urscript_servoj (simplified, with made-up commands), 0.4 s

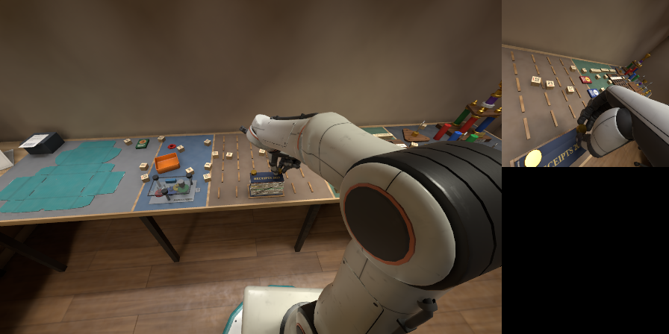R joints -18 3 116 -59 60 74, 586 58 878, 1 2 -100, 68 -73 0, 14, tips 21 48 176, 34 86 178, 8 82 177, -14 57 87, -30 57 78. Torso joints 362. Base. Camera 23 160 1433, 72 2 -69, 3 -100 0
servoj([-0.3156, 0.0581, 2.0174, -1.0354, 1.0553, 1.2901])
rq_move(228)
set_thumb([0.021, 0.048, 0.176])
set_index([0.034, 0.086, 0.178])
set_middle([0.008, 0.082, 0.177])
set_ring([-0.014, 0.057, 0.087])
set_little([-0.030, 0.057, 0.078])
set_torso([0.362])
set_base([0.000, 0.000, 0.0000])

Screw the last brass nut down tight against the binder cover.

servoj([-0.3592, 0.3380, 1.6583, -1.1281, 1.7505, 1.6094])
rq_move(255)
set_thumb([0.023, 0.062, 0.172])
set_index([0.033, 0.078, 0.176])
set_middle([0.008, 0.077, 0.174])
set_ring([-0.014, 0.058, 0.081])
set_little([-0.030, 0.059, 0.074])
set_base([0.000, 0.000, -0.0001])
